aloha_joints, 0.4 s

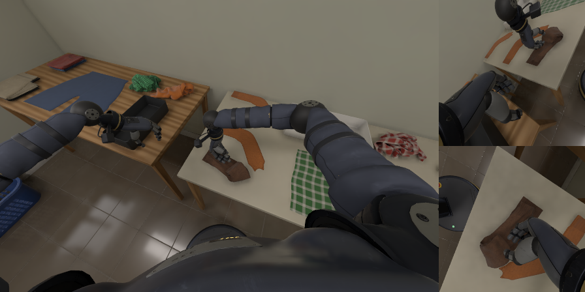R joints 72 22 -99 82 80 -85 19, 444 -116 867, -55 -53 -64, 46 45 -76, 23, tips 15 28 124, 21 66 125, 4 65 126, -13 66 122, -28 68 109. L joints 67 54 -75 95 96 -55 -33, 541 191 976, -1 0 -100, -39 92 0, 50, tips 15 -14 124, 21 -79 126, 4 -79 125, -13 -79 122, -28 -82 109. Torso joints 767. Base. Head -12 55. Camera 121 -15 1467, 56 -12 -82, -21 -98 0
[1.175, 0.935, -1.315, 1.666, 1.673, -0.962, -0.572, 0.52, 0.015, -0.014, 0.124, 0.021, -0.079, 0.126, 0.004, -0.079, 0.125, -0.013, -0.079, 0.122, -0.028, -0.082, 0.109, 1.264, 0.377, -1.730, 1.439, 1.391, -1.482, 0.339, 0.24, 0.015, 0.028, 0.124, 0.021, 0.066, 0.125, 0.004, 0.065, 0.126, -0.013, 0.066, 0.122, -0.028, 0.068, 0.109, 0.767, 0.000, 0.000, 0.000, -0.210, 0.961]

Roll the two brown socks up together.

[1.174, 0.935, -1.315, 1.664, 1.674, -0.961, -0.574, 0.53, 0.015, -0.014, 0.124, 0.021, -0.080, 0.126, 0.004, -0.079, 0.125, -0.013, -0.079, 0.122, -0.028, -0.082, 0.109, 1.295, 0.463, -1.702, 1.584, 1.346, -1.399, 0.397, 0.24, 0.015, 0.027, 0.124, 0.021, 0.066, 0.125, 0.004, 0.065, 0.126, -0.013, 0.065, 0.122, -0.027, 0.067, 0.109, 0.767, 0.000, 0.000, 0.000, -0.209, 0.961]
